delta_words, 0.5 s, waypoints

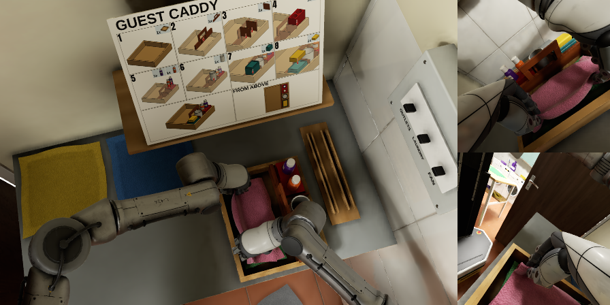R 65 1169 134, -12 99 -3, -96 -13 -26, 0, tips 18 46 133, 25 61 136, 6 60 135, -11 55 132. L 21 1169 305, -7 100 -1, -97 -7 -25, 0, tips 18 -46 133, 24 -62 136, 7 -60 135, -11 -55 131. Base. Camera 2083, 1 94 34, 100 -1 0

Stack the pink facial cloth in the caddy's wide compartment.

R left 9 up 5 near 3 tipright 1t503525488i496481492m500492496r500500500 L left 8 up 5 near 4 tipright 1t503475488i498518493m500508496r500500500 B500500500
